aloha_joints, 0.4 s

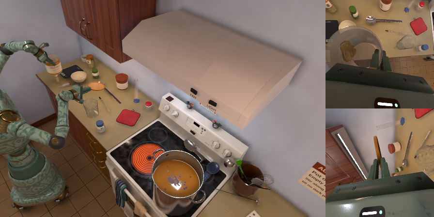R joints 64 60 -35 121 62 -72 -28, 579 -277 360, 95 19 -26, -26 -5 -97, 8. L joints 127 31 -84 98 -122 108 20, 509 102 414, 54 -13 -83, -25 -97 -2, 6. Torso joints 373. Base. Camera 64 -1486 1375, 54 48 -69, 72 -70 7
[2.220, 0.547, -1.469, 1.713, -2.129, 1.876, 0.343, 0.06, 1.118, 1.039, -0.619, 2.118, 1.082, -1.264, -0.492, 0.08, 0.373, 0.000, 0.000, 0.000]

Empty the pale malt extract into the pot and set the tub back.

[2.231, 0.539, -1.477, 1.708, -2.131, 1.886, 0.335, 0.00, 1.117, 1.041, -0.618, 2.118, 1.082, -1.262, -0.492, 0.00, 0.373, 0.000, 0.000, 0.000]
